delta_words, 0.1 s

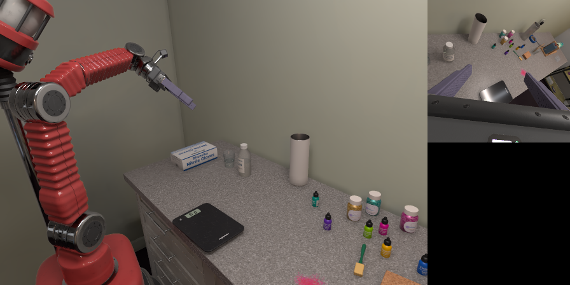R -106 268 1034, 73 63 -26, 1 -39 -92, 128. Camera 1578, -3 38 92, 100 8 0

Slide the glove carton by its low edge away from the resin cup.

R left 11 down 22 away 21 tipaway 1 ccw 3 tipleft 1
